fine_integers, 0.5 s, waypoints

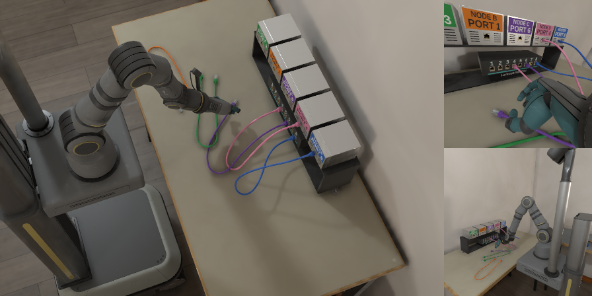R 491 68 853, 47 39 -79, 65 -76 0, 11, tips 14 22 91, 14 56 92, 5 36 62. Base. Camera 130 -761 2351, 17 42 -89, 94 -35 2
49114,6806,85268,-26097,-9559,-8974,1120,1430,2237,9057,1435,5624,9161,478,3609,6178,0,0,0

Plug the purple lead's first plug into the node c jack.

49071,6796,84177,-26096,-9611,-8892,1155,1427,2197,9058,1431,5592,9158,473,3618,6197,4,0,0
